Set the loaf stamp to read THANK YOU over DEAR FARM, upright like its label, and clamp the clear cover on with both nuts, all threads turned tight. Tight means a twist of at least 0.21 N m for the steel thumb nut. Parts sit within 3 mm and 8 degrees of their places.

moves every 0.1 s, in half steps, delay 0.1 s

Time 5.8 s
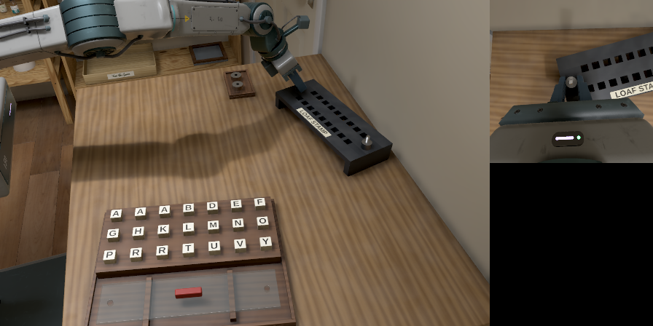C543 R533659494550585516530500405022e434585435

R423494479e480448439
R421490479e479452443
R422490481e479466441
R422490483500498500500e480468448
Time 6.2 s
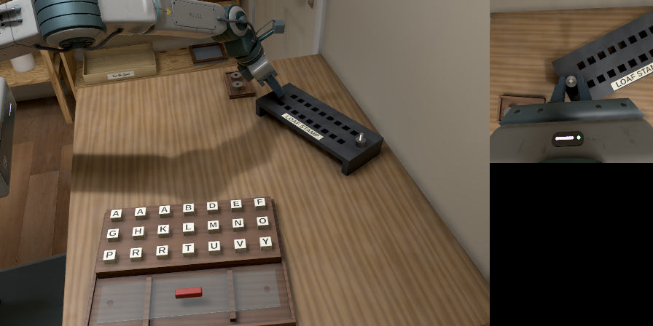C543 R517659488551585516529500404022e429573419

R421492485e477462459
R421492485e474456471
R420496482e475464467
R424498481e480482456
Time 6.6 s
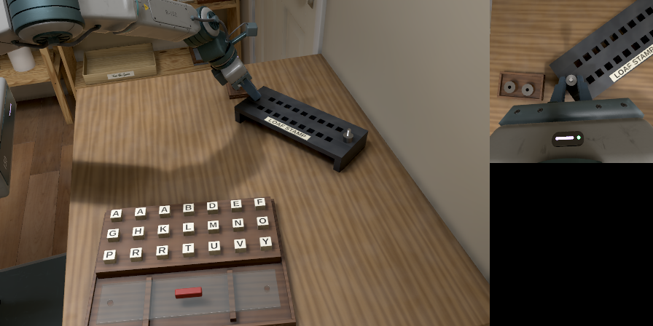C543 R504658484551585516530499405018e425567413

R439508479e484494457
R465506485
hold
hold
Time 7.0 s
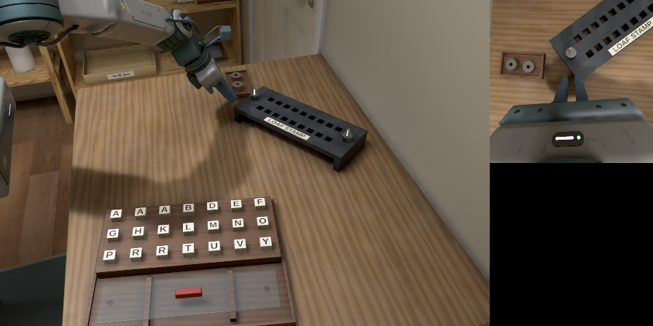C543 R491658481551585516530500405013e422564406

R502502499
hold
hold
R500490500500500500506
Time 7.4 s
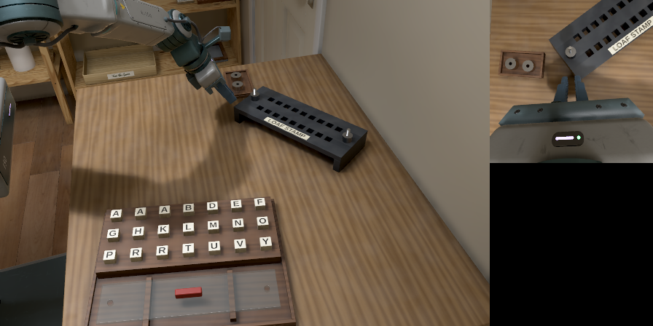C543 R491658481551585516530500405013e422564406

R500478500500500500522
R500458500
R500448500500500500507
R500452500
